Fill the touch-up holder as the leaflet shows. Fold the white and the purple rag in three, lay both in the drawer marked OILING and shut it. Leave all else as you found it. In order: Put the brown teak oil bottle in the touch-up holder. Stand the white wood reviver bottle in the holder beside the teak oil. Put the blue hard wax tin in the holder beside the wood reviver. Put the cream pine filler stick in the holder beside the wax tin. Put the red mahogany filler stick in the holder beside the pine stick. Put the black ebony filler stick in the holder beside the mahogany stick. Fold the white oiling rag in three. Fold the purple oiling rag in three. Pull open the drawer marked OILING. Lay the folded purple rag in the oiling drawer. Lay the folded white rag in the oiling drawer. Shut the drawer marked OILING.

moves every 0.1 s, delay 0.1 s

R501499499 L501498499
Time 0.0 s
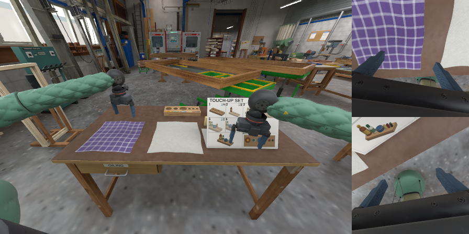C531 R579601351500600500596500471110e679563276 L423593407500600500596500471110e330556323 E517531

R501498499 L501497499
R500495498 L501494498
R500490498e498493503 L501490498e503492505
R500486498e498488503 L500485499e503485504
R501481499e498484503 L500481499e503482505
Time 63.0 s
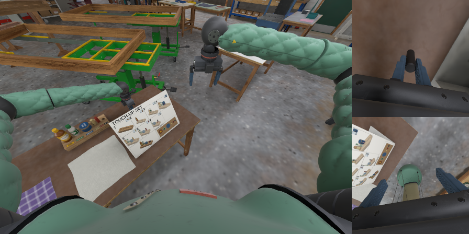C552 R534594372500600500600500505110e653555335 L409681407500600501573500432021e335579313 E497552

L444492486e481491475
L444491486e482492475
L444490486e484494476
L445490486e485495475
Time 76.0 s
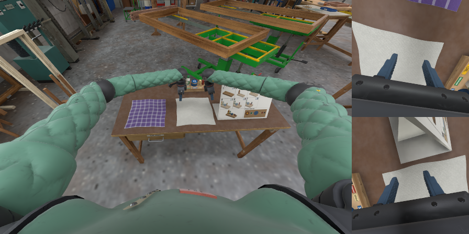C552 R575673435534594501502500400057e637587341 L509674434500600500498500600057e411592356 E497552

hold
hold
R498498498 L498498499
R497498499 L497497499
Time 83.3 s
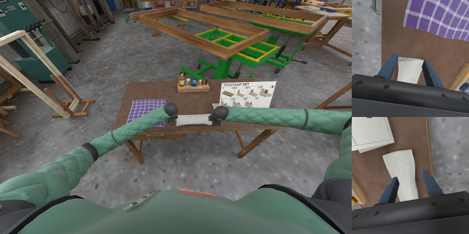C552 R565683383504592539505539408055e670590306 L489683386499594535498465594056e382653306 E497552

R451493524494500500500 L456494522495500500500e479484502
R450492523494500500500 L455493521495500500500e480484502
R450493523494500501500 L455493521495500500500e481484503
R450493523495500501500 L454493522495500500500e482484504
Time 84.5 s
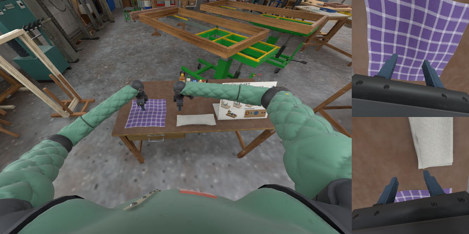C552 R508677412502599515503515401058e619598350 L438677412500599514498486599056e359633305 E497552

R452493523495500501500 L457493521495499500500
R452492523495500501500 L457493522495500500500
R454493523495500501500 L459494520495500500500
R456493523495500501500 L462492519496500500500
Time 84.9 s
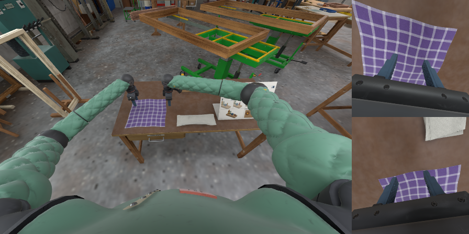C552 R488675422501600507503507400058e597599358 L419675422500600506498494600056e357627308 E497552

R464494518496500501500 L469494515497500501500
R474494512497500501500 L477494512497500501500
R489496505 L489496505
R497497501
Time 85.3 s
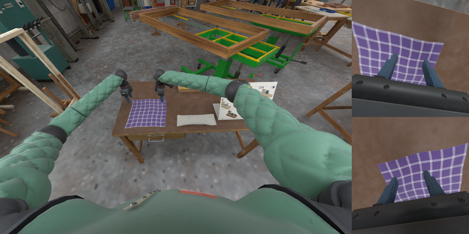C552 R472673431500600500502500400058e579598362 L406673429500600499498501600056e357623311 E497552

hold
L501498499
hold
hold
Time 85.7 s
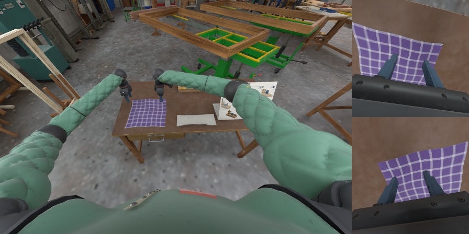C552 R471673431500600500502500400058e577598362 L405673429500600500498500600056e356622311 E497552

R501500499 L502499499
R502500499 L503499499
R503499499
hold
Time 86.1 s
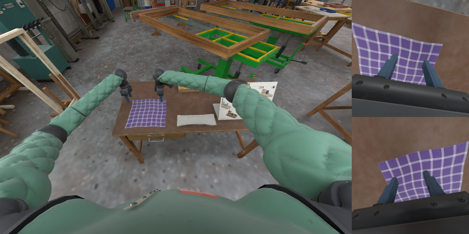C552 R472673431500600500502500400058e578598362 L405673429500600500498500600056e357623311 E497552

hold
hold
R501510501 L500510501e509501508
R502522503 L500522503
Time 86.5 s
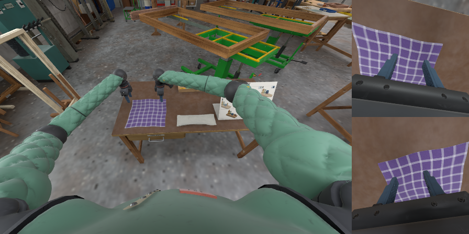C552 R472673431500600500502500400058e578598362 L405673429500600500498500600056e357623311 E497552

R502536505 L501535505
R502541508 L502541506
R502545508 L502545506
R503543507 L501543505
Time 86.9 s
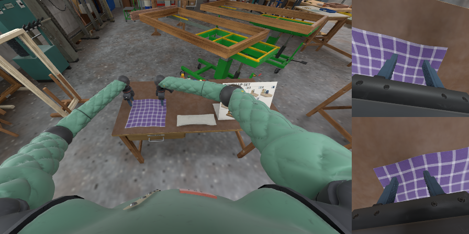C552 R472689434500600500502500400058e573604361 L405689432500600499498501600056e361626312 E497552

R502536504 L501536503501500500500e521510510
R502525500501500500490 L501525501501500500491e516506509
R501512497 L500512497
R501503494500499500481 L502503494500500500482
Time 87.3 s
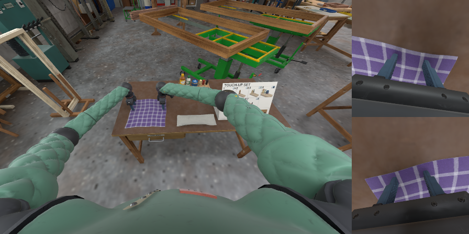C552 R473703436500600500502500400050e568610358 L405703434500600500497500600050e366630313 E497552

R501502493 L501502493500500500500
R501502494500500500490 L501502494500500500490
R501502493 L501502493
R501502492500500500490 L501502493500500500490
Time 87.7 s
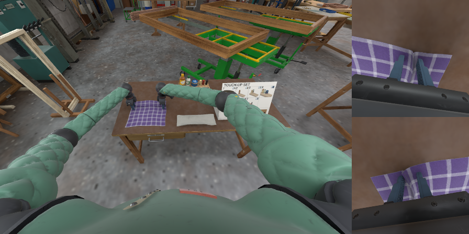C552 R472703435500600500503500400029e568611359 L405703432500600500498500600028e365631312 E497552

R501502491 L501502492
R501502492500500500491 L501502492500500500491
R502502492 L501502491
R502502492499500500494 L500502492499500500495
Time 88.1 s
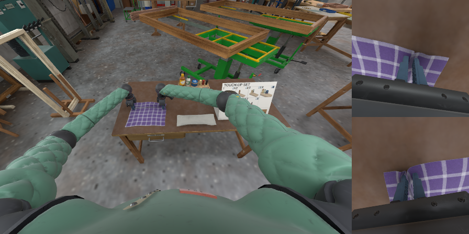C552 R472703432500600501503501400012e570611359 L405703430500600501498499600010e363631310 E497552

R502502492499500500494 L500502492499499500495
R502502492 L501502492
L501502493500500500500
hold
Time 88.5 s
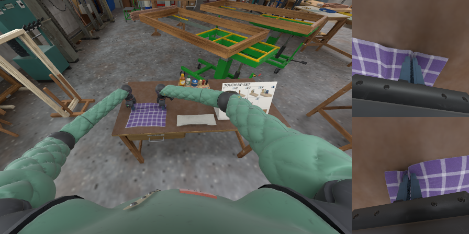C552 R472703430500600501503501400004e571611358 L406703427500600500497500600003e362632309 E497552

hold
hold
R502494493501501500500 L500493494501500500500
R502484489504501500500 L500484489503500500500
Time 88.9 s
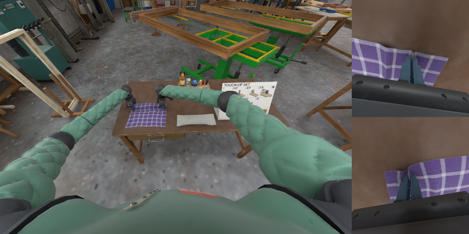C552 R472703430500600501503501400004e572611358 L406703427500600501498499600003e362632308 E497552

R502474484506500501495 L500473484506500500500
R502469480507500501500 L501468480508500500500
R502472472509500500500 L501471472510500501500e477495476
R502478467511500500500 L502478466511500501500e475495471
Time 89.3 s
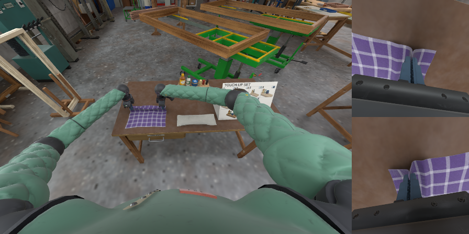C552 R473693422499600510502510400003e581608358 L406693420500600510498490600003e354631300 E497552

R502486462511500500500 L501486462511500500500
R502493461511500500500 L502492461512500500500
R502500461512500500500 L502499461512500500500
R502505463512500500500 L502505463512500500500
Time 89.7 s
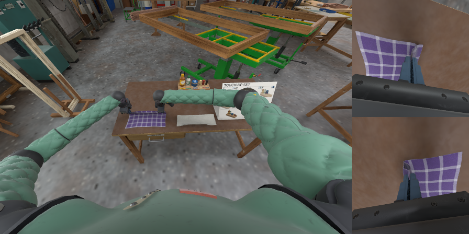C552 R473689408500597526503526403003e591606357 L406688405499596527498473596003e341629285 E497552

R501510466511500501500 L502510467511500500500e486500468
R502513470511500501500 L502514469510500500500
R503516471511500500500 L502516471510500500500
R502517472510500500500 L501516471510500500500
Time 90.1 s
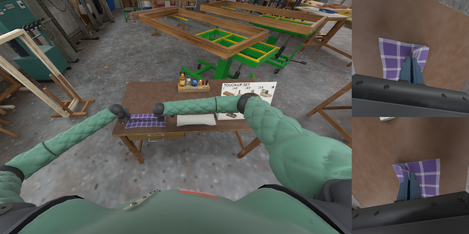C552 R474692396499592540502540408003e596611354 L407692393499592540498460592003e334628269 E497552

R501514476509500500500 L501514475509500501500
R502512479507500500512 L501512479507500501512
R501506488505500500500 L502507488505500500500
L501502495
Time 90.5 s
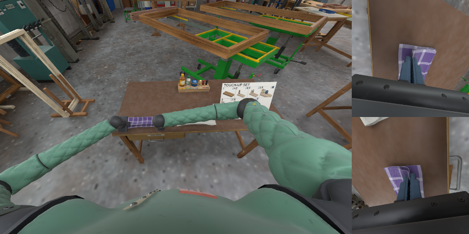C552 R474699386499586552502552414003e596617351 L407699383499586552498448586008e331629258 E497552

hold
R502499499 L501498498
R502499491 L501498491e498497501
R502498483 L501498483
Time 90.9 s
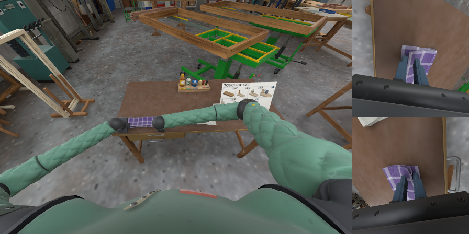C552 R474700385499585553502553415015e596618351 L407700382499585553498447585015e331629256 E497552

R501496477 L501496477499500500500
R501492475499500500500 L501492475
R501481480496500500500 L502479480496500500500
R500469484494500500517 L501469488492500500540
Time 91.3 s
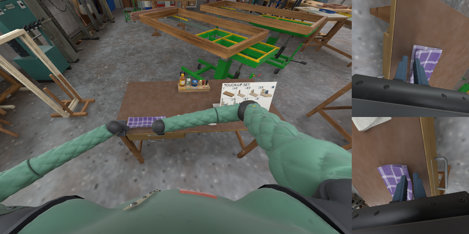C552 R474698376499586551503551414015e597619350 L407698373499586551498449586015e327626252 E497552

R495464481496501499500 L501465504488500500540e499489525
R488468472500501498500 L502469519485500500540e507497539
R481480463507502497500 L502481534482500500538
R475490456513503496500e448495515 L502490544480500499500
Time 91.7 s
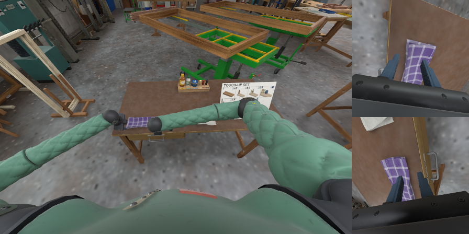C552 R471685367501587549502549413032e595616352 L407685377499593535498465593059e326621259 E497552

R472499452516503495500e430479524 L502495549480500499500
R474505456516502495500e419470524 L502495547481500500500
R479522464513502496500e420475516 L502495538484500500500
R484538476510502497500e426478509 L502495527489500500500
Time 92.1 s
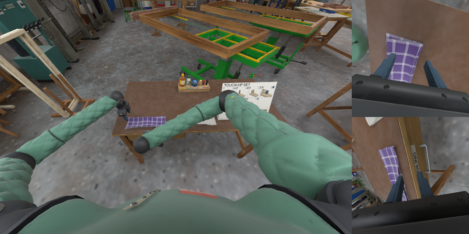C552 R460686348508574567503567426032e570610359 L408684396500600508497492600065e338626282 E497552

R492548491506501498500e442484503 L502496513494500500500
R498550500e464498497
R501542505
R502530504
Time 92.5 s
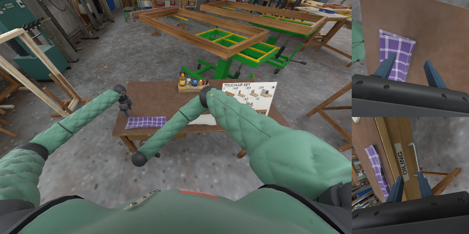C552 R457706346511568572504572431032e546605361 L409683401501600499497501600065e345627292 E497552

R501516502
hold
hold
hold
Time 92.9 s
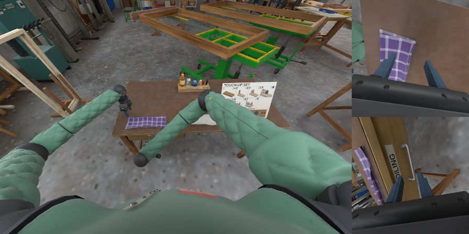C552 R457712347511569572504572431032e545609359 L408683401500600500497500600065e345627292 E497552

hold
hold
L502498499
R502498499 L503498498
hold
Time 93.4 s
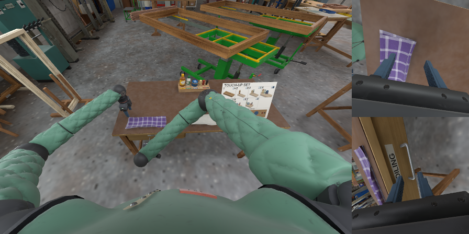C552 R457712347510569572504572430032e545609359 L408683402500600500497500600065e345627292 E497552

hold
hold
R502505505
R504511511
R507518517
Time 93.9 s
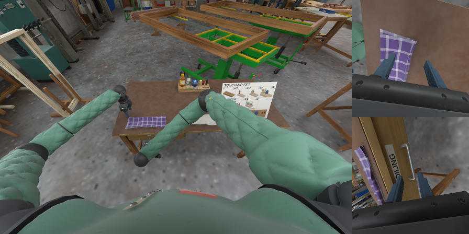C552 R457713347510569572504572430032e545609359 L409683401500600500497500600065e345627292 E497552

R508522520500501501500
R508522521
R506520520
R504518519
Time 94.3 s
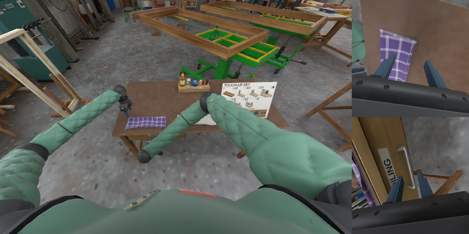C552 R459721354511569572503572430032e548611358 L409683401500600500497500600065e345627292 E497552

R503516516
R503513514
R503511512
R502506508
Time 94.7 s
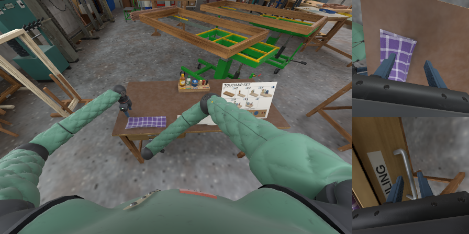C552 R461729363511569571503572430032e549614357 L409683401500600500497500600065e345627292 E497552

hold
hold
R501498498500500500468
R501498499
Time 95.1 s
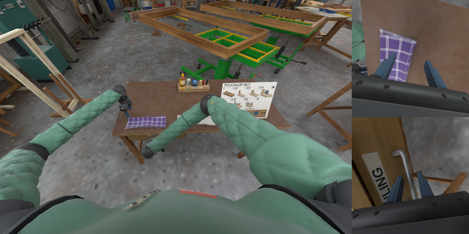C552 R461731365511569571503572430032e549614357 L409683401500600500497500600065e345627292 E497552

hold
hold
R501499498
R501499490499500500500
R502499478498500500500
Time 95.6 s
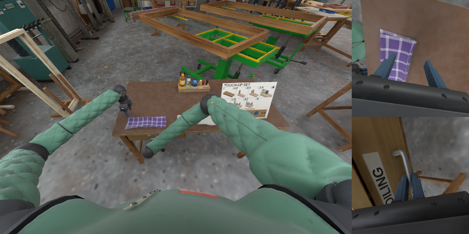C552 R461731365511569572504572430010e549614357 L409683401500600500497500600065e345627292 E497552

R502499461496500500500e497507496 L501497499
R503499450494500500500e497509495
R503500444493500500500e498512493
R503500443493500500500e498515492
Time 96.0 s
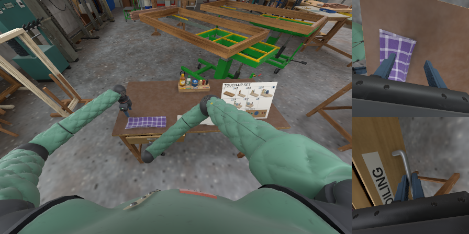C552 R462731353511572569504569428010e548616355 L409683401500600500497500600065e345627291 E497552

R503500444493501501500e498515491
R503500444493501501500
R503500444493500501500
R503500443493500501500
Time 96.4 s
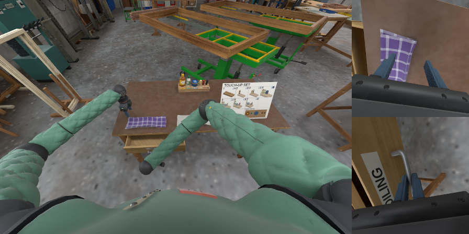C552 R463731333512576563504563423010e547621352 L409683401500600500497500600065e345627292 E497552

R503500444492500501500
R503500442492501500500
R502500443493501501500
R502501443493500501500
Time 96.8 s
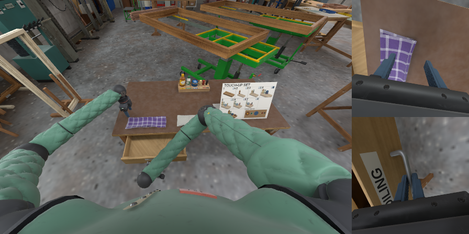C552 R464731312512581557505557418010e546629348 L409683401500600500497500600065e345627292 E497552

R502501444492500501500
R502501447492500501500
R501501456494500501500
R501501467495501501500
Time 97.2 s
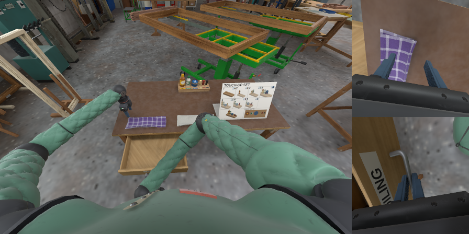C552 R465732292513585550505550414010e543637342 L408683401500600500497500600065e344627292 E497552

R500501478
hold
hold
hold
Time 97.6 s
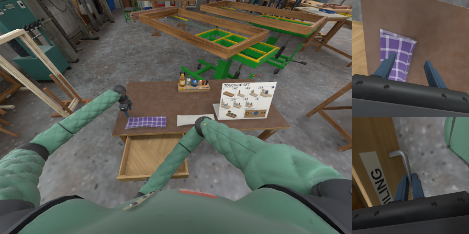C552 R465732284513587548505548412010e542640339 L408683402500600500497500600065e345627292 E497552

R499501496498500502522
hold
hold
hold
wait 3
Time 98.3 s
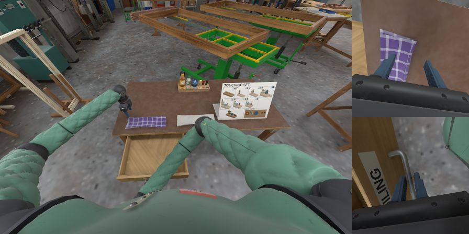C552 R465732284512587547505547412029e542640339 L408683402500600500497500600065e345627292 E497552

hold
R501494497498500501500
R500485492496500501500
R502474490492500502500
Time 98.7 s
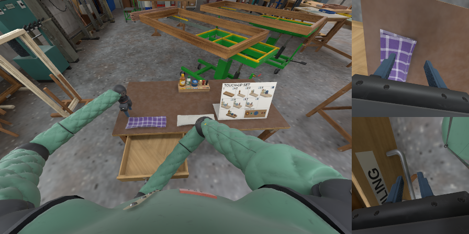C552 R465732283512588546504546411032e543640340 L409683402500600500497500600065e345627293 E497552

R507462491487499503500e522481519
R513455498484499504500
R517450502483499504500
R519453512484499504500
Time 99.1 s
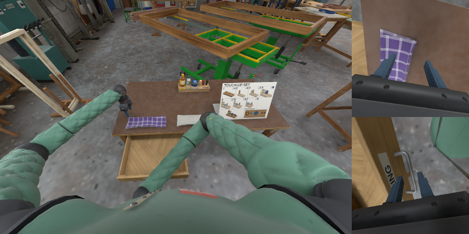C552 R467717281507595531504530405032e552634346 L409683402500600500497500600065e345627293 E497552

R520460525487499503500
R520469537491499502500
R518477543494499501500
R518480547496500501500
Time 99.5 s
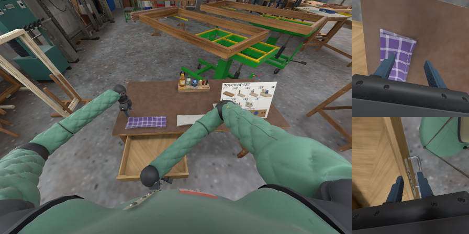C552 R474701289503599513504512401032e571620354 L408683402500600500497500600065e344627292 E497552

R517481547496500501500e541461512
R517481548496500501500
R515482548496500501500
R514483550497500500533
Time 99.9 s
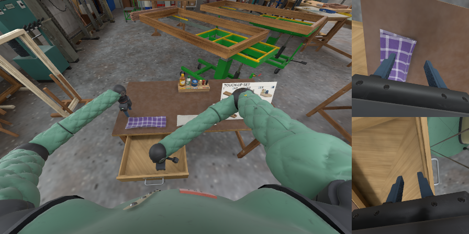C552 R481693309501600506504506400032e589605359 L408683401500600500497500600065e344627292 E497552

R511484552497500500500e525469504
R507487553498500501500e519471504
R502489552498500501500
R498491552
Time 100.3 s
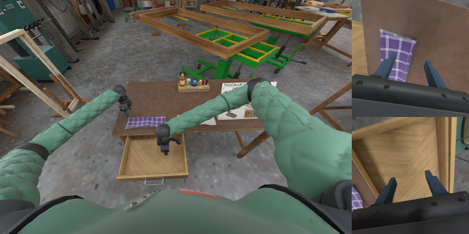C552 R485687331500600502504502400065e600592360 L408683401500600500497500600065e344627292 E497552

R495493553
R492495553500500500500
R490496552e488491506
R488496554
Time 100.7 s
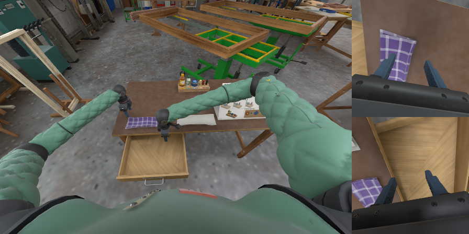C552 R483685353500600500504500400065e601586361 L408683401500600500497500600065e344627291 E497552

R488497553
R488498553
R487497553
R488497553
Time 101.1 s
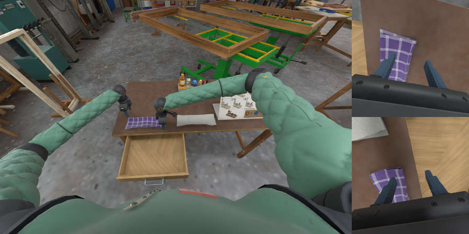C552 R478684375501600500504500400065e595584364 L408683401500600500497500600065e344627291 E497552

R488497552
R490497546e475501505
R492497535500501501500e478501504
R496497521
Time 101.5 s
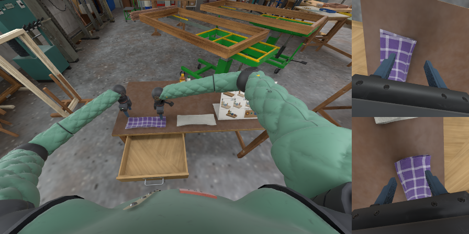C552 R473683397500600500504500400065e587583365 L408683401500600500497500600065e344627291 E497552

R499498508
R501498500501500500500
hold
hold
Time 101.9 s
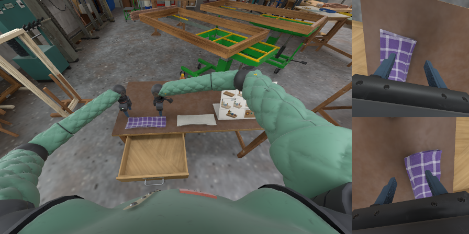C552 R471683402500600500503500400065e585582366 L408683401500600500497500600065e344627291 E497552

R501508498499500500500 L501507497499500500500
R500517496497500500500 L502517495497500500500
R501527494496500500500 L504527492496499500500
R501532494495500500500 L504531492495499500500
